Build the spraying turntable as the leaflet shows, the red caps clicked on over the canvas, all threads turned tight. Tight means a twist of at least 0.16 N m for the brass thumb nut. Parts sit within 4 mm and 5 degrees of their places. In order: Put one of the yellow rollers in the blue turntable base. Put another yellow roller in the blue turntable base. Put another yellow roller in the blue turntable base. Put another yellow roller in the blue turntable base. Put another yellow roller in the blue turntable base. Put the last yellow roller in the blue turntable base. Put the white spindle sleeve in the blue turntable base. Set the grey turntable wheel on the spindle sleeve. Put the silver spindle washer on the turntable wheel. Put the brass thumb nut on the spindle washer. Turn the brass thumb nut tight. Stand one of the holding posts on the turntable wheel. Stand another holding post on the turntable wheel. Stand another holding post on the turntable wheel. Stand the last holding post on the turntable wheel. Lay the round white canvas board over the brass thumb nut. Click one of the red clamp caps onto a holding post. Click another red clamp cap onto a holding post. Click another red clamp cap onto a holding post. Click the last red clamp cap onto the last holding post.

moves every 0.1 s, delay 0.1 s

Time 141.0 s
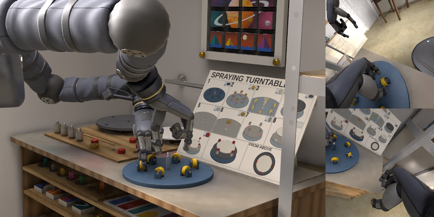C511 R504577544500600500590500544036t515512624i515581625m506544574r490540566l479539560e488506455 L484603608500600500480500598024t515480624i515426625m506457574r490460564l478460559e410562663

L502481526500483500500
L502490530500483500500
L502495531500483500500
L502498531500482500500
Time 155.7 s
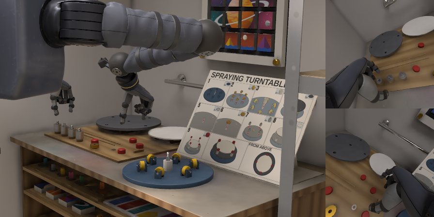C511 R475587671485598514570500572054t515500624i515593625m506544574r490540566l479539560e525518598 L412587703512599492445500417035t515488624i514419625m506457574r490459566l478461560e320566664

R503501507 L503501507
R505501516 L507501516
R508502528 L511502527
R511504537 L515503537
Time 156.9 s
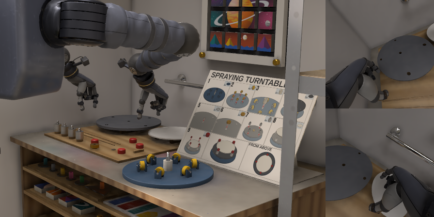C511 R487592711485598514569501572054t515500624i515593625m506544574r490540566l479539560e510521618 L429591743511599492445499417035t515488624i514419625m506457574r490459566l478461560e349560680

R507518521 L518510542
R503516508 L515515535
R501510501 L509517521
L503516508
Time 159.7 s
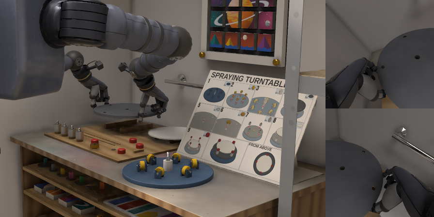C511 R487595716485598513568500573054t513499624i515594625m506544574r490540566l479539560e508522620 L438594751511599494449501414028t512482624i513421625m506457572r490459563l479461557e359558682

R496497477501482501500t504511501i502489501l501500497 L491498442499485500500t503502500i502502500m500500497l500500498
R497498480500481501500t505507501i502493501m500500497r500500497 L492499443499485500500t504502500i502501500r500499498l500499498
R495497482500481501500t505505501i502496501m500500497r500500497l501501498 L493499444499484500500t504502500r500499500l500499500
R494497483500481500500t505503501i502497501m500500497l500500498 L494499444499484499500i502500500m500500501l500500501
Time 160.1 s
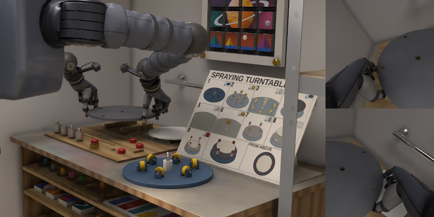C511 R488594704482598510549500587050t510502624i513591625m506544571r490540563l479539557e518520609 L433594728513599496470500405030t511484624i513420625m506457568r490459560l479460555e349569672

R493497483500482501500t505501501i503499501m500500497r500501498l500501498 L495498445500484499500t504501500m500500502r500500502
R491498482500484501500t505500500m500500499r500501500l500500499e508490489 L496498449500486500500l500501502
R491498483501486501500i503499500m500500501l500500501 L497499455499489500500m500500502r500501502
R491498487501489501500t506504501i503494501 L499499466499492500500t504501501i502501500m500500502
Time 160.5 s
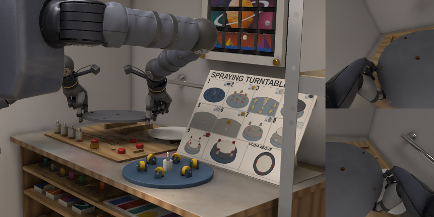C511 R488594696481598505527500596050t509503624i512593625m506544568r490541560l479540554e523516602 L429594705514599500495501400033t511485624i513418625m506457570r490459562l478460556e348577661

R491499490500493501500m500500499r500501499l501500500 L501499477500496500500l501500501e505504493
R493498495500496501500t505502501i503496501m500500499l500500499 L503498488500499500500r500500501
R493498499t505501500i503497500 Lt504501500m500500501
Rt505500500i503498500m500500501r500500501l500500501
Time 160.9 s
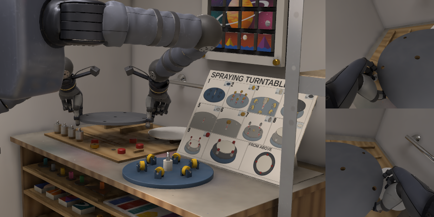C511 R487594692480598503517500598049t510504625i512592625m506544568r490541561l479540555e525515599 L427594695513599501503500400034t511486624i513418625m506457571r490460563l479461557e349580657

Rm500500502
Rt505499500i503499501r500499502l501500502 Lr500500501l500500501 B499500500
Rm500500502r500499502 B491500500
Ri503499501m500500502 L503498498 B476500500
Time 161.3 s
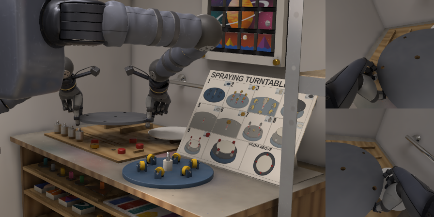C511 R487594692480598503517500599050t510503624i512593625m506544570r490541562l479540556e525515599 L427594695513599500504500400034t512486624i513418625m506457572r490460564l479461558e349580657

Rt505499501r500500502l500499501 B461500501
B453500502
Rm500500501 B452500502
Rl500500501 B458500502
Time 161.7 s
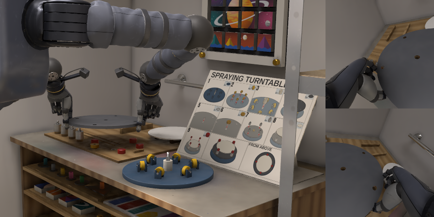C511 R480594679479598503517500599052t510502624i512594625m506544571r491541564l479539557e518515586 L420594682513599500504500400034t512486624i513418625m506457572r490460565l479461559e342580644

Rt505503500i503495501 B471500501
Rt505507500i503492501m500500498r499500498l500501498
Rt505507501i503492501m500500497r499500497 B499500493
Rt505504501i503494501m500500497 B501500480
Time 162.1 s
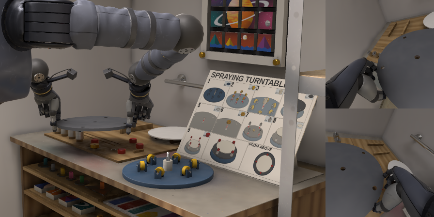C511 R473593667480598504517500599050t510503624i512592625m506544571r490541563l479540557e511515575 L413594670513599501504500400034t512486624i513418625m506457572r490460565l479461559e335580632

Rt505502501i503496501m500500497r500501497l500501498 B500500466
R494497496t505501501i503497501m500500499r500501499 L504496496 B499500454
Ri503498501l501500500 L505497496 B498500444
R495499499500499500500t504501500m500500502r500500502l501499501 B498500436
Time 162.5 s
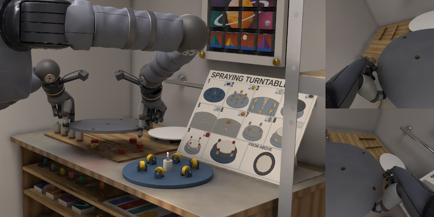C511 R483594659480598505525500597051t511502624i512593625m506544568r490541560l478541555e513515563 L424594668513599499495500400034t512486624i513418625m506457572r490460565l479461559e343580636

Ri503498501l501499502 B499500430
Rt504504500i503494501 L504498498 B499500427
Rt504503501i503495501r500500499l500500499 B499500426
Rt504501501i503496501m500500499r500500499l500500499 B499500428
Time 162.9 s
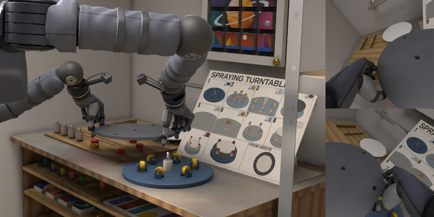C511 R506594631482598509548500588050t510503624i512593625m506544570r490541562l479540556e513515535 L451594653512599496472500404034t512486624i513418625m506457572r490460565l479461559e362580641

Ri503497501 B499500431
Rt505501501i503498501m500500501r500500501l500500501 B498500437
Ri503497501 B498500446
Rt505504500i503494501m500500501 B499500457
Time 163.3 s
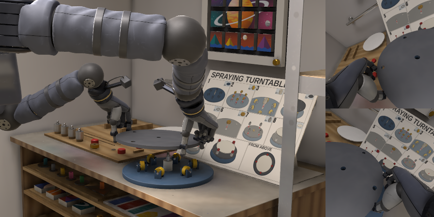C511 R519594606484598512563500578052t510502624i512594625m506544569r490541561l478540556e506515507 L468594638511599494454500411034t512486624i513418625m506457572r490460565l479461559e381580642

R494498505t505509500i503489501m500500498r500500499l501500499 L501498498 B500500469
Rt505514500i504484501m500500497r500500497l501501498 B500500481
Rt505509501i504489501m500500497
R494498505t505504501i503493501m500500497r500500497l500501498 L501498498
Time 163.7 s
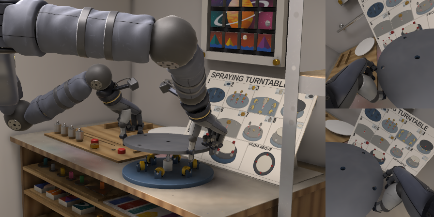C511 R524594591485598514571500571048t510505624i512591625m506544568r490541561l479540555e501515494 L477594628511599493446500416034t512486624i513418625m506457572r490460565l479461559e391580642

R493498505t506500501i503498501m500500497r500501498l500500498 L501498498
Rt505499501i502499501m500500499l500500499
Rt505499501i503500501m500500501r500501501l500500501
Rt505499500m500500503r500500502l500499502
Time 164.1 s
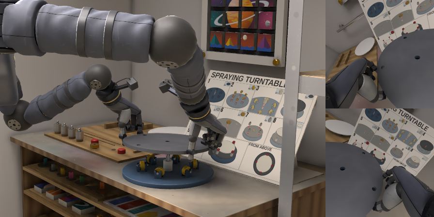C511 R523594591486598514571500571048t510505625i512591625m506544565r490542558l478541553e501515494 L476594628511599493445500416034t512486624i513418625m506457572r490460565l479461559e390580642

Rm500500503r500499503
Rt506502500i503496500l501499502
Rr499500500l501500500
Rt505500501i503498501r500500499
R495500504501498500500i503499501 L503500497500501499500
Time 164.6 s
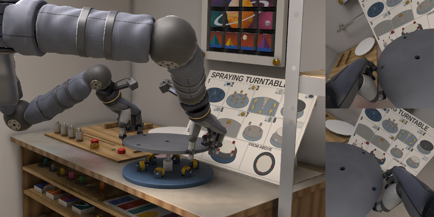C511 R523594591486598514571500571047t510505624i512591625m506544569r490541561l479540555e501515494 L476594629511599493445500416034t512486624i513418625m506457572r490460565l479461559e390580642

R496505504503498499500t505498501i503499501r500500501l500500501 L503505496502500498500
R496510504504498498500i503499500m500500501 L502509495503500497500
R496512504504498498500t505501500i503497500r500500502 L502511495503500497500
R495512504503498498500t506506500i503493501r499500500 L502511496503500497500
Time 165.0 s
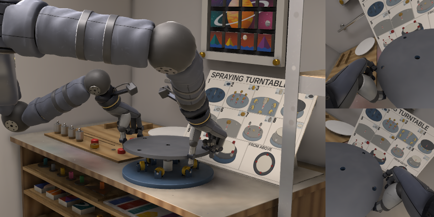C511 R524597592487598516570497572050t509503625i512592625m506544569r490541561l479540555e501517493 L476597628513599495446503416034t512486624i513418625m506457572r490460565l479461559e389581641

R495510504t505508500i503491501m500500497r500501497l500501498 L502510497
R495507504t505504500i503494501 L502508497
R494503504t505501501i503497501m500500497l500501498
Rt505500501i503498501m500500499
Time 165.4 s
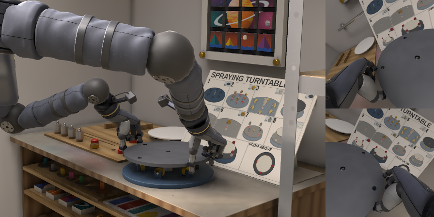C511 R524602592489598518569494572047t510505624i512591625m506544567r490542559l478541554e500522493 L476602628515599498447506415034t512486624i513418625m506457572r490460565l479461559e386582640

Rt505499501i503499501m500500501r500500501l501499501
Rm500500502r500499502
R494500504t505499500i503499500m500500503r500499503l501499502 L503499498
R495503504t505500500i503498500m500500503l500500502 L503503498
R495506504t505502501i503496501m500500501r500500501l500500501 L503506498
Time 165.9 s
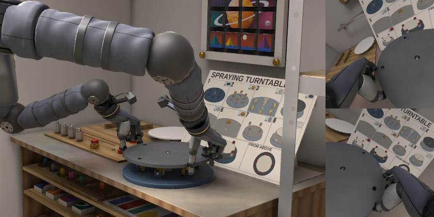C511 R524602592489598518569494572050t510503625i512592625m506544568r490541561l479540555e500522493 L477602628515599498447506415034t512486624i513418625m506457572r490460565l479461559e386582640

R494507504t505501500i503497501 L502507498
R494506504t505500500i503498501 L502505498
R494503504m500500501 L502502497
Ri503499501r500500501l501500501
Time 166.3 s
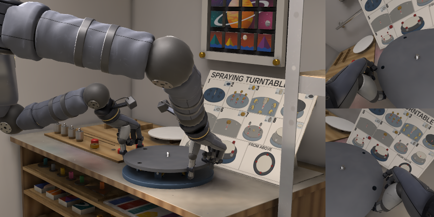C511 R524605592489598518569494572050t511503624i512592625m506544569r490541562l478540556e500524494 L477605628515599498447506415034t512486624i513418625m506457572r490460565l479461559e385582640

Rt505499501
Rm500500501
R496499503t504499500m500500501r500500501 L501498499
R500499500t504498500i503500500m500500502r500499501l500500501 L497498502t503502501i502500501m500500501
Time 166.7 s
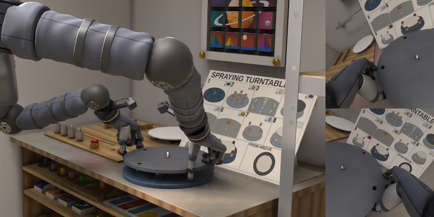C511 R524606592489598519569494572052t511502624i512593625m506544570r490541563l479540557e500524494 L477605628515599498447506415034t512486624i513418625m506457572r490460565l479461559e385582640

R505499496t504496500i503502500m500500503r500500502l500500502 L493498505t503504501i502498501m500500502r500500501l500500501
R508498493t503496500i502504500m500500503 L490499507500501500500t502505500i501497500
R509497493500500500500t501497500r500500502 L490498508t501503500
R506493496l500499501 L494493505
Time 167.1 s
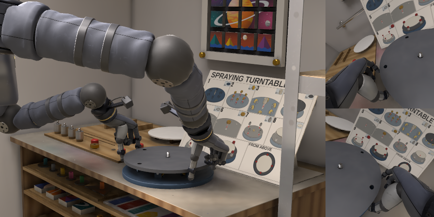C511 R526605590488598519569494573056t515498624i515595625m506544573r490541565l479540558e500523493 L474605630515599498446506416039t515490625i515416626m506457574r490460565l479461559e382582642

R503486497 L497486502e503497506
R502478498 L498478502e507496507
R502475498 L498475502e509496505
R501478499 L498479501
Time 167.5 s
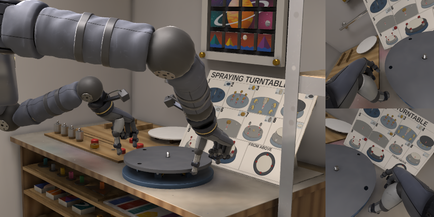C511 R528601589488597519569494572058t515497624i515597625m506544574r490540566l479539559e500518492 L472601632515599498446506416041t515492625i515415625m506457574r490460566l479461559e382581644

R501485499 L499486500
L500493500
R500499500 L500498500
hold
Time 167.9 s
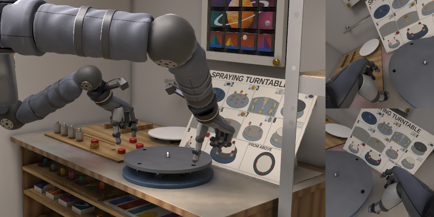C511 R528593588488597519569494572058t515497624i515597625m506544574r490540566l479539560e500514490 L471593632515599498446506416041t515492625i515415625m506457574r490460566l479461559e384580645

hold
Li500499500
Lt500503501i500495501
Lt500510501i500489501
Lt500516499i501484499
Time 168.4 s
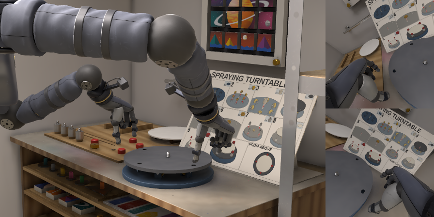C511 R528593588488597519569494573058t515497624i515597625m506544574r490540566l479539560e500514490 L471593632515599498446506416045t515494625i515411626m506457574r490460566l479461559e384580645

Lt500516498i501486498
Lt500511498
Li500496499
hold
hold
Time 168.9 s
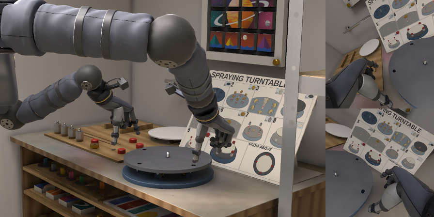C511 R528593588488597519569494573058t515497624i515597625m506544574r490540566l479539560e500514490 L471593632515599498446506416071t515511623i516395624m506457574r490460566l479461559e384580645

R500492500t500506500i500494500 L499499508500499500500t500495501i500505501
R500482499t500512500i500488500 L496498518500498501500t500486502i500512502
R497471494499502499500t500512500i500488500 L492499530500493502500t500485499i500512501
R492466487497503499500t500504500i500496500e497477485 L489499539500488503500t500488496i500513494e496497505
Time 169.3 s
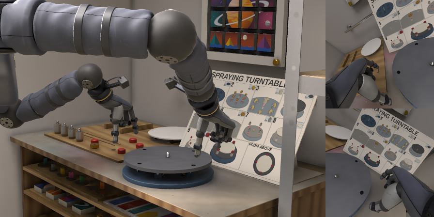C511 R528588588489598519569494572046t515505625i515588625m506544574r490540566l479539560e500512489 L470592637514599498448506415058t515503625i516403625m506457574r490460566l479461559e383579647

R487472474495504498500t501520498i501480498m500500498r500500498l500500498 L485499543499484505500t500491491i500512489e495493512
R481482463494506497500t500501500i500498500m500499500r499500500l501500500 L482500543499483506500t500489484i500513483
R478492457493507497500t501520497i501480497m500500499r500500499l500500499 L481502542500483506500t501489486i501511488
R478497455493506497500t499494500i499507500m500500501r500500501l500500501 L481507540500483506500t501488491i501510494
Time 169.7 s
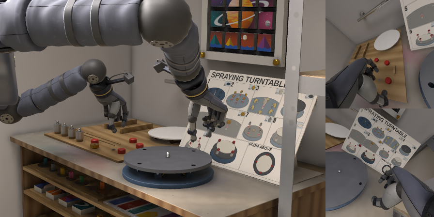C511 R522577575494599512574496567029t515516624i516577625m506543573r490540565l479539559e498504478 L463592656507600499470501405033t516487612i516421611m506457574r490460566l479461559e380576651

R478500455493506497500t500494500 L485520533500484505500t501490497i501509499
R478500456493506498500 L490531523500487504500t500495499i500505499
R478501457494505498500 L494529511501493502500i500504500e494503497
R480501460496504499500 L498521503i500502500
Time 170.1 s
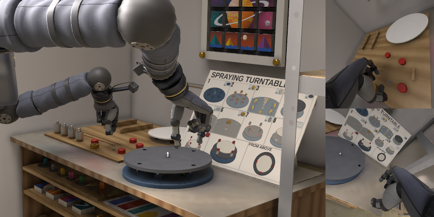C511 R514577557498600504580499561034t515513624i515581625m506544574r490540566l479539559e490504463 L457600668501600499489499401018t517477607i517431608m506457574r490460566l479461559e378577652

R485501470497502500500 L500511500
R491500481 L500503499500500500500
R496500491 Lt501497500i501503499m500500499r500500499l500500499
R499501497500500500500 Lt501500500i500501500m500499500r500500501l501500500
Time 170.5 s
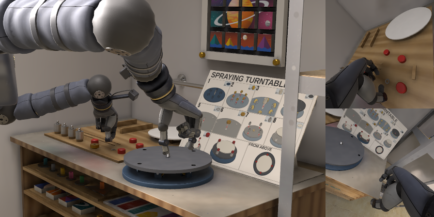C511 R507577543500600500582500558036t515512624i515581625m506544574r490540566l479539559e482505452 L457606669500600500491500400017t516477606i517433608m506457574r490460566l479461559e376577651

R500501500 Lt500497499i500502499m500500499r500500499l500500499
Lt500498500i499498500m500500501r500500501l500500501
L500500500i500498500
L502504500
L503508499
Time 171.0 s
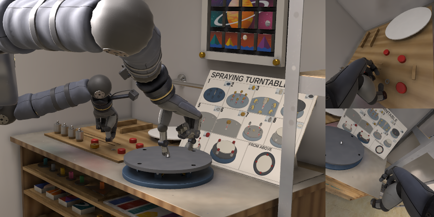C511 R507577543500600500582500558036t515512624i515581625m506544574r490540566l479539559e482506451 L457606669500600500491500400014t517474606i517433607m506457574r490460566l478461560e376577651

L503512498
L502515499
L500513500
L499509500
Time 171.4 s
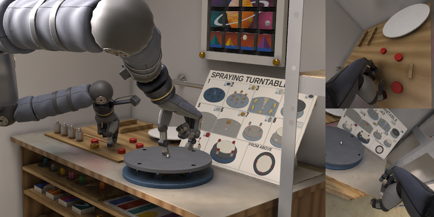C511 R507577543500600500582500558036t515512624i515581625m506544574r490540566l479539559e482506451 L458611669500600500491500400014t517473606i517432607m506457574r490460566l478461560e376578649

L500505500
hold
hold
hold
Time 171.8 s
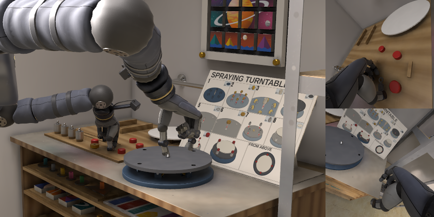C511 R507577543500600500582500558036t515512624i515581625m506544574r490540566l479539559e482506451 L458614669500600500491500400014t517473606i517432607m506457574r490460566l478461560e376579649

hold
L500501500
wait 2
L499501500
hold
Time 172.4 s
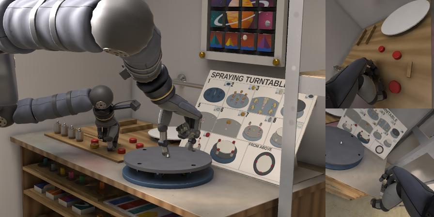C511 R507577543500600500582500558036t515512624i515581625m506544574r490540566l479539559e482506451 L458614669500600500491500400014t517473606i517432607m506457574r490460566l478461560e376579649

L500501500t500495500i500505500
hold
hold
Li500504500
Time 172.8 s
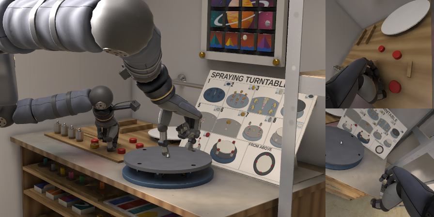C511 R507577543500600500582500558036t515512624i515581625m506544574r490540566l479539559e482506451 L458614669500600500491500400009t517470606i518436607m506457574r490460566l478461560e376579649

Li500504500
Lt500499500i500504501
L500501500t500497500i500504501
Lt500496500i500504500
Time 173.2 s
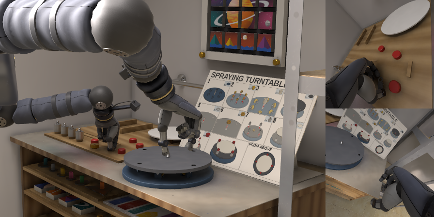C511 R507577543500600500582500558036t515512624i515581625m506544574r490540566l479539559e482506451 L458614669500600500491500400005t517468606i518439607m506457574r490460566l478461560e376579649

Li501505500
Lt500501499i500501499
Lt501498498i501503498m500500498r500500498l501500498
Li501503498m500500497r500500497l501500497
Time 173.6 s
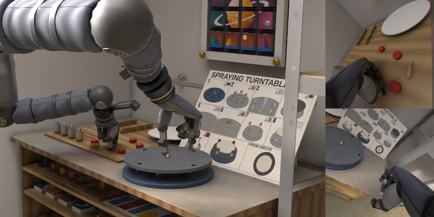C511 R507577543500600500582500558036t515512624i515581625m506544574r490540566l479539559e482506451 L458614669500600500491500400003t517467607i518442608m506457574r490460566l478461560e376579649

Lt501496498m500500497
Lm500500497r500500497l500500497
Li500504499m500500497r500500497
Lm500500497l500500498
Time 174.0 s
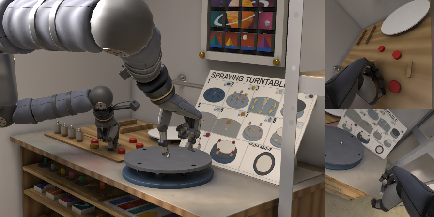C511 R507577543500600500582500558036t515512624i515581625m506544574r490540566l479539559e482506451 L458614669500600500491500400003t518467606i519442607m506456571r490460563l479461557e376579649

Lm500500497r500500497l501499498
L499499500
L499495500m500500497l500499498
L500492500r499499498
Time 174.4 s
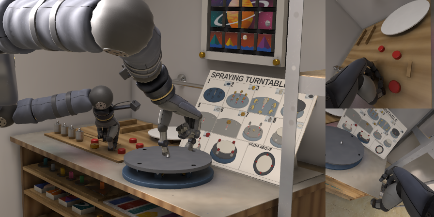C511 R507577543500600500582500558036t515512624i515581625m506544574r490540566l479539559e482506451 L458614669500600500491500400003t518466606i518442608m507456567r491460560l479460554e376579649

L500490500t500498499i501503498m500499498
L500488500t500499499m500499500r499498500
L500485501m500500502r500499501l500500501
L502477498500501500500r500500502
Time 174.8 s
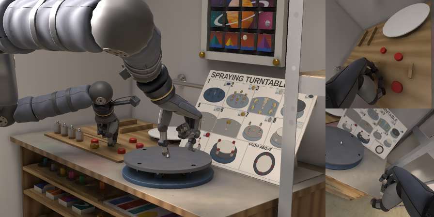C511 R507577543500600500582500558036t515512624i515581625m506544574r490540566l479539559e482506451 L458611669500600500491500400003t518466606i518442608m507456565r490459558l479459553e376578649

L506467493500504500500l500500502
L513466483500506500500
L522475471500508500500e528496498
L528486463500509500500
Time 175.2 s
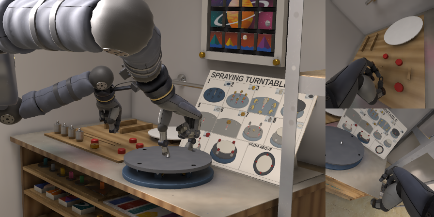C511 R507577543500600500582500558036t515512624i515581625m506544574r490540566l479539559e482506451 L460599666500600500487500401003t518466606i519442608m507456567r490459560l478459554e382577651

L531494461500510500500
L531499459500510500500
L531500459500510500500
L531500459500510500500
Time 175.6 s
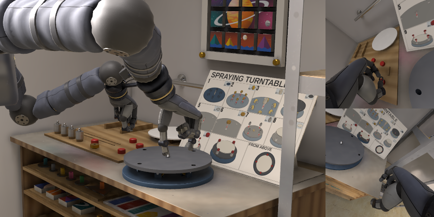C511 R507577543500600500582500558036t515512624i515581625m506544574r490540566l479539559e482506451 L474594648500600500472500404003t518466606i519442608m507456567r490459560l478459555e395577645

L531500460500510500500e528496482
L531500460499509500500e528494482
L531500460499509500500e527494479
L530502460500508499500e526494477
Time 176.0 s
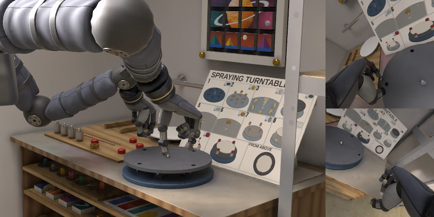C511 R507577543500600500582500558036t515512624i515581625m506544574r490540566l479539559e482506451 L488594630499600500458500409003t518466606i519442608m507456567r490459560l478459555e408575636

L528504463500505499500
L522507471500503500500
L513511483
L505511494
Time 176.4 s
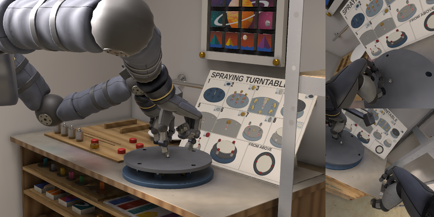C511 R507577543500600500582500558036t515512624i515581625m506544574r490540566l479539559e482506451 L499595616500600500451500413003t518466606i519442608m507456567r490459560l478459555e418573626

L500505499499500499500
R499499500 L499501500
hold
hold
